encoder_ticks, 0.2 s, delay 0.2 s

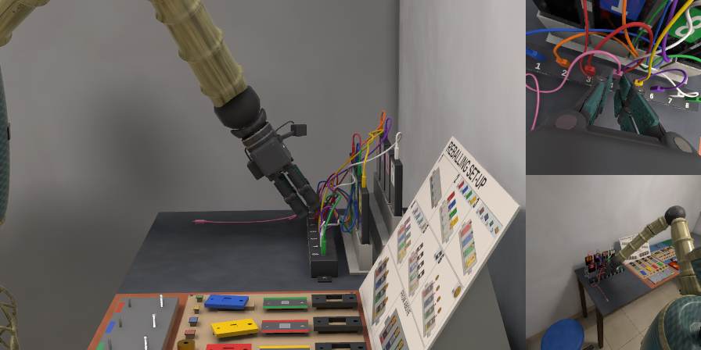R joints 140 36 15 120 -118 -37 104, 747 -340 73, 52 -16 -84, -28 -96 1, 15. Torso joints 563. Base. Camera 284 -1889 521, 23 94 -23, 97 -24 -3
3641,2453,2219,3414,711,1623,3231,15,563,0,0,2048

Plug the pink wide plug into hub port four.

3638,2455,2220,3413,706,1624,3232,0,563,0,0,2048
